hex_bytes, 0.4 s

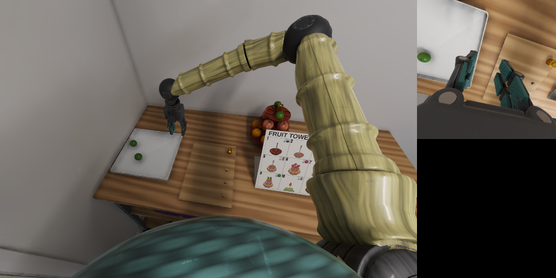R -153 642 607, 1 100 -1, 99 -1 -16, 46. Base. Head -13 50. Camera 822, 0 76 65, 100 0 0

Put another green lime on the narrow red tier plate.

5C2341A0380080080096A800800800800800
